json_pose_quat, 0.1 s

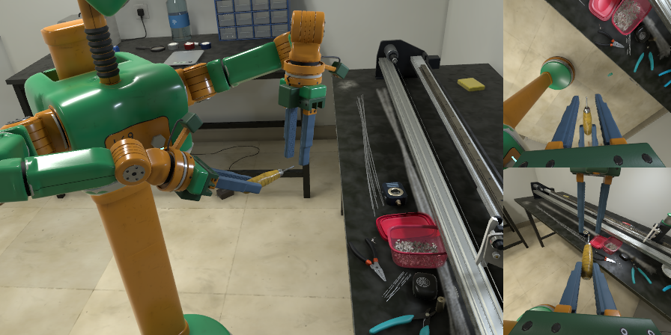R 349 101 230, 9 84 -54, 100 -10 1, 19. L 359 207 250, 2 -17 -98, 100 -3 2, 30. Camera 887 -262 661, -70 49 -52, 61 79 -9
{"right": {"position": [0.349, 0.101, 0.230], "rotation": [0.320, -0.647, -0.591, -0.360], "gripper": 0.019}, "left": {"position": [0.359, 0.207, 0.250], "rotation": [0.070, 0.715, 0.694, -0.054], "gripper": 0.030}}

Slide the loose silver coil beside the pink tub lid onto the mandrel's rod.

{"right": {"position": [0.349, 0.102, 0.230], "rotation": [0.319, -0.647, -0.592, -0.360], "gripper": 0.000}, "left": {"position": [0.371, 0.243, 0.221], "rotation": [0.062, 0.699, 0.712, -0.023], "gripper": 0.023}}
